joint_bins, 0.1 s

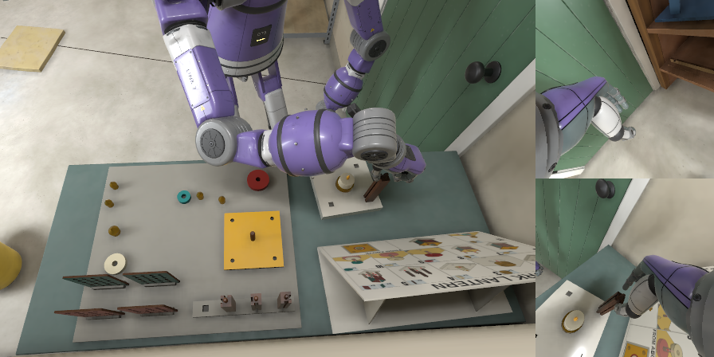R joints 78 7 -46 87 59 -83 -18, 510 95 976, 0 1 -100, 27 96 0, 19, tips 15 23 124, 15 70 126, 6 43 73, -10 40 65. L joints 31 35 -96 61 -17 -55 158, 168 302 471, -5 -6 -100, -64 -77 8, 40, tips 15 -19 124, 21 -74 125, 4 -74 125, -12 -75 122. Torso joints 451. Base. Camera 682 -299 1572, -41 22 -89, 43 90 2

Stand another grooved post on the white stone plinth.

131 131 132 136 126 123 141 50 128 128 128 128 128 128 128 128 128 128 128 128 128 128 128 128 128 128 128 107 128 128 128 128 128 128 128 128 128 128 128 128 128 128 128 128
